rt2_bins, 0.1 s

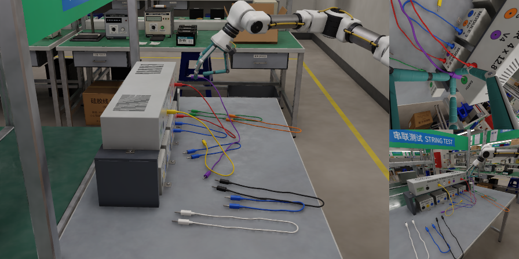R 796 -437 995, 57 -1 -82, 82 0 57, 12, tips 0 -16 168, 10 3 197, -10 3 196. Base. Camera 736 1152 1460, 4 -92 -40, -100 -4 0

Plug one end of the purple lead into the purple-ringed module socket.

0 129 128 116 128 128 128 255 128 128 128 128 128 128 128 128 128 128 128 128
